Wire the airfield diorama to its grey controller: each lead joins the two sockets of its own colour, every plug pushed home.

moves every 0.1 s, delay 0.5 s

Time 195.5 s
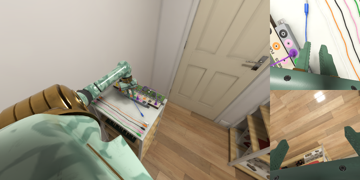C542 R612551194500600499437501577110e565480141 L497626371521594473406512469019e435587334 E550542

L502512498496498499500
hold
hold
hold
L502506497
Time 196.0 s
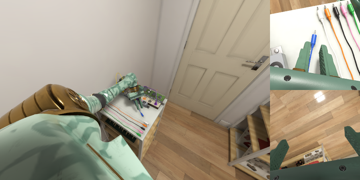C542 R611551194500600499437501577110e564480141 L510641361530576442411500454019e451593334 E550542

L504511493
L506512489
L506508488
L505507490
L503507493
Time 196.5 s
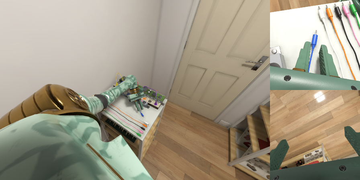C542 R612551194500600499437501577110e565480141 L511644361531574441412500453019e454594334 E550542

L502506497
L500505499
hold
hold
hold
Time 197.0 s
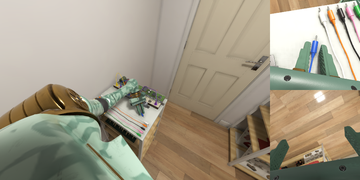C542 R612551194500600499437501577110e565480141 L514649356531574441412500453019e454597330 E550542

L500501500500500501482
hold
L499501500500500500500
hold
hold
hold
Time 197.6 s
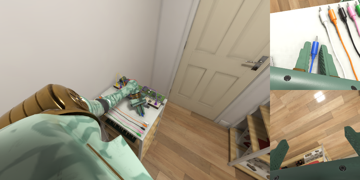C542 R612551194500600499437501577110e565480141 L514651355532574441412500453018e455598330 E550542

L499486503502501500500
L499469509504502498500e489493506
L501453519510505493500e487488510
L504447527516508490500e489486513
L507446537520509488500e497483516
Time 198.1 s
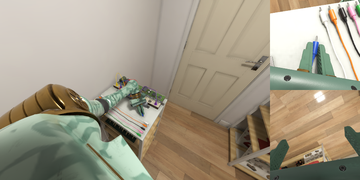C542 R612551194500600499437501577110e565480141 L514651356532574441412500453010e455598330 E550542

L511449545521508488500e508484516
L512454552522508488500
L512459556523507490500
L511463560523506491500
L509465562524505492500
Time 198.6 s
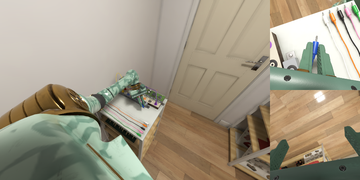C542 R612551194500600499437501577110e565480141 L515631364535581452409517462010e450593334 E550542

L505467563525505494500
L500468564525505496500
L494470565525505498500
L488472565525504500500
L477475562525504502500
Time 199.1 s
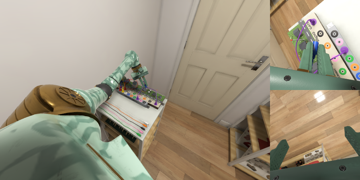C542 R612551194500600499437501577110e565480141 L521609392547586480412545486010e459584342 E550542

L468481554525504503500
L465497526522504504500
L467512497519504504500e467548482
L470521478517505504500e463560471
L472528467517505505500e458559462
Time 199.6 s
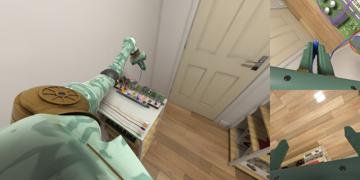C542 R612551194500600499437501577110e565480141 L518593425551585512414549515010e469568351 E550542

L475535459518506507500e452555453
L477541455520508508500e452549445
L478543455520509509500
L479547459518508509500
L481550465514507507500
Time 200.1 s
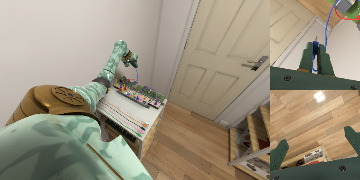C542 R612551194500600499437501577110e565480141 L502595430547579539413534537010e457577346 E550542

L486548474508504504500
L490543482
L495535489
L497526495e504506488
L499514498
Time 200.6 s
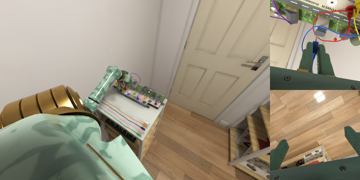C542 R612551194500600499437501577110e565480141 L491616409543569559417505555010e435601319 E550542

L500505499500500500500
hold
hold
L499502500
L499504500
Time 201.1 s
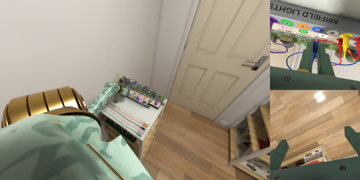C542 R612551194500600499437501577110e565480141 L487635402543567561418500557010e432607304 E550542

L500507500
L500508500
L500506500
hold
hold
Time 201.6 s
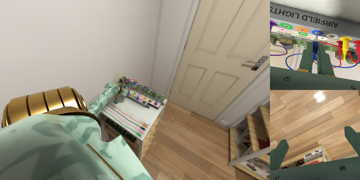C542 R612551194500600499437501577110e565480141 L486636402543567561418500557010e433607303 E550542

L500505499
L500509499
L499514499
L499516499
L499515499
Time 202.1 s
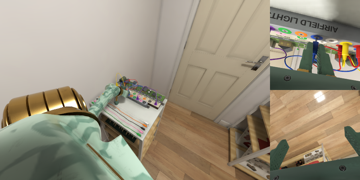C542 R612551194500600499437501577110e565480141 L487638402543566561418500557010e433608303 E550542

L499511499
L499505499
L500499500497500502510
L500497500498500502508
hold
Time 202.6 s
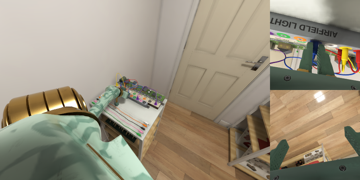C542 R612552194500600499437500577110e565480142 L487641403543565563418500557010e433608303 E550542

hold
hold
hold
hold
hold
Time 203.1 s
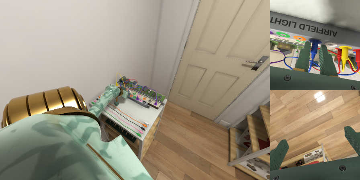C542 R612551194500600499437501577110e565480141 L486640402542567561418500557018e433608302 E550542

L494490491
L487480483500501501500
L483476479500504507500
L481478481500507514500e479490497
L480482486500509521500e480487506
L479486491501510525500
L478490496501511527500
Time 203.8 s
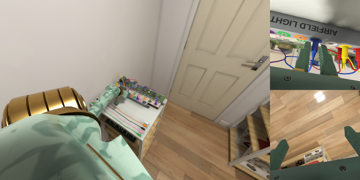C542 R612551194500600499437501577110e565480141 L486639401542567561418499557018e432608301 E550542

L476493498500511528500
L474496500499510528500
L474498501498509528500
L475500503498509528500
L475502503497509528500
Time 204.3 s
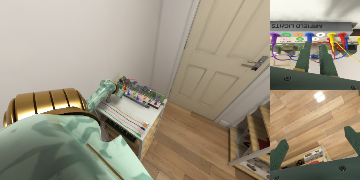C542 R612551194500600499437501577110e565480141 L476629393530576558428478566018e421602301 E550542

L475503502496509528500
L476504502496508527500
L477505503495508527500
L477506503494508527500
L478507503493509527500
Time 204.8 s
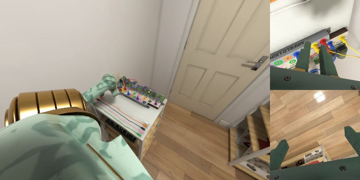C542 R612551194500600499437501577110e565480141 L464627393499584554460450577018e414592311 E550542

L479509503493509527500
L481511503492509526500
L482512504492509526500
L484514505491510526500
L486515505491511525500
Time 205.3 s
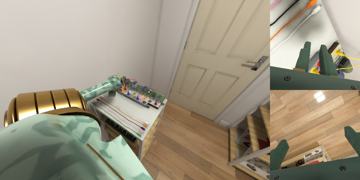C542 R612551194500600499437501577110e565480141 L451630394466579550499446584018e414585320 E550542

L487516505490511525500
L489517505490511524500
L491517505492509519500
L493516504494507514500
L496510502497504507500
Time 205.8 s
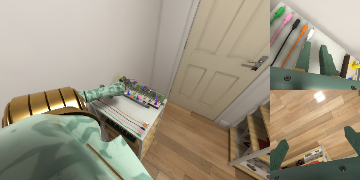C542 R612551194500600499437501577110e565480141 L442636396439563548535467588018e419584327 E550542

hold
hold
L495502504500500500500
L490504509
L487505511
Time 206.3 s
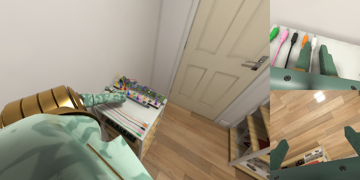C542 R612551194500600499437501577110e565480141 L436645399427545551557498582018e427587329 E550542

L488506509
L491507506
L495507504
L497507501
L499505500
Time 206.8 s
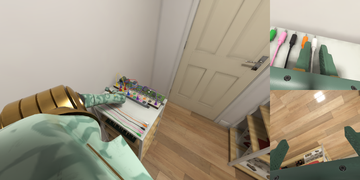C542 R612551194500600499437501577110e565480141 L434647401427544552558500582018e428587330 E550542

hold
L500501500500500500482
hold
hold
hold
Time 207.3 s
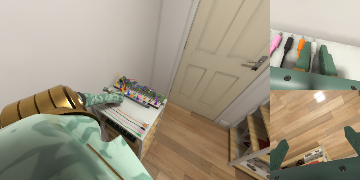C542 R612551194500600499437501577110e565480141 L430650404427544552558500582018e429587331 E550542

hold
hold
L502487499500498496500
L503472499501495493500
L505461501502490486500
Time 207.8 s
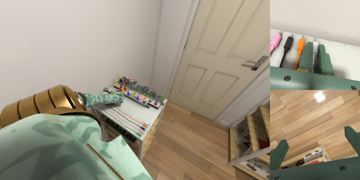C542 R612551194500600499437501577110e565480141 L430651404427543552558500582011e429587331 E550542

L509459502503485480500
L514458505504483476500
L517460506504482476500e497487507
L521463508504482475500
L525465509504482475500
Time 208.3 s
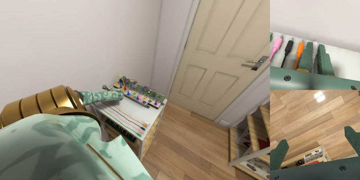C542 R612551194500600499437501577110e565480141 L431644404428548549554495584011e426584331 E550542

L529469509504483476500
L532472509504483476500
L535476509504483476500
L537479508505483476500
L540484507505483476500
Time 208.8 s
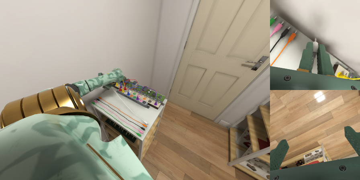C542 R612551194500600499437501577110e565480141 L440624407442574533520473594011e423577334 E550542

L542488506504483475500
L544495504504483475500
L544503503504483475500
L541514502505483476500
L537524501505483475500
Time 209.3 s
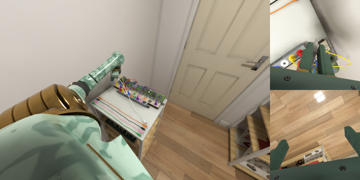C542 R612551194500600499437501577110e565480141 L457611411470592526477467591011e432578339 E550542

L529533500505483475500
L521539499504485477500
L513542499503489484500e505527476
L508542500502494491500
L504535500
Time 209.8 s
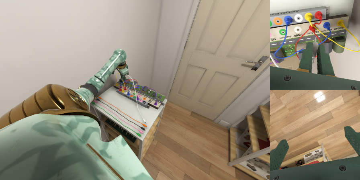C542 R612551194500600499437501577110e565480141 L479612413504596528438481576011e441583340 E550542

L502525500
L500513499
L499505499
hold
hold
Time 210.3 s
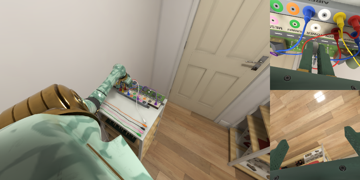C542 R612551194500600499437501577110e565480141 L488632413526590535421499561011e444595330 E550542

hold
hold
L500502500
L500505500
L501508499
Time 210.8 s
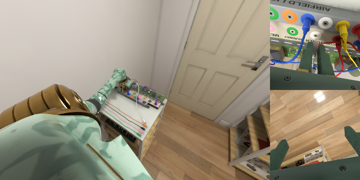C542 R612551194500600499437501577110e565480141 L488637413526590535421499561011e444597328 E550542

L500509499
hold
L499502500
hold
hold
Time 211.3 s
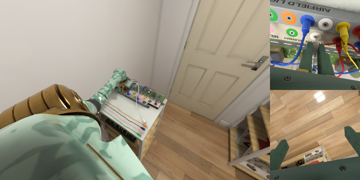C542 R612551194500600499437501577110e565480141 L488638413526590535421499561011e445597328 E550542

L500501500
L500503500
L500507499
L499511499
L499515499
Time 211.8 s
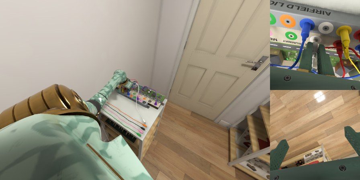C542 R612551194500600499437501577110e565480141 L488640413526590535421499561011e445598328 E550542

L499516499
hold
L499508499
L499501499
L500497499498500501510
L500496500499500501508
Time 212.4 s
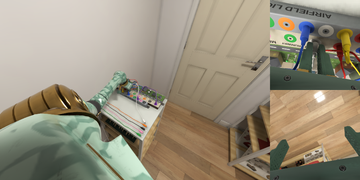C542 R612551194500600499437501577110e565480141 L488643413527589536421499561011e445598327 E550542

hold
hold
hold
hold
hold
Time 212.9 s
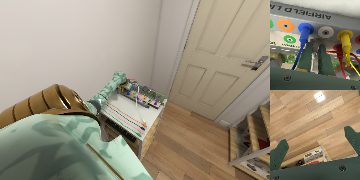C542 R612551194500600499437501577110e565480141 L488643413526590536421499561021e445598326 E550542

hold
L496487494
L492472489
L488457483499499500500
L487451477497496500500
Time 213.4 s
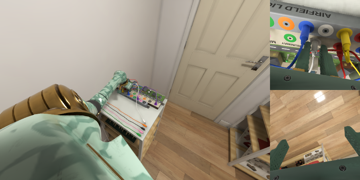C542 R612551194500600499437501577110e565480141 L488642413526590535421499561019e445598327 E550542

L491454472490489500500
L496463469484482501500
L503475465481479501500
L509486459480479500500
L515497456478480499500
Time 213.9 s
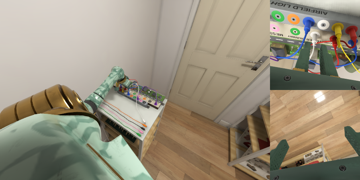C542 R612551194500600499437501577110e565480141 L485629408526590535420499560019e440597326 E550542

L518504457477480499500e492485510
L521509458477481498500e496488509
L524512460476482498500e500492508
L525515461475484498500e505496507
L526517463474485498500e510502504
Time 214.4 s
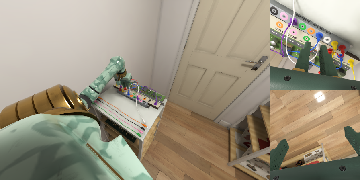C542 R612551194500600499437501577110e565480141 L486616389518597515406512531019e434591330 E550542

L527519465474486498500e514506501
L526522467473487498500e517510498
L524525469473488499500e520513496
L522528473473489500500e523516495
L518531478474490500500
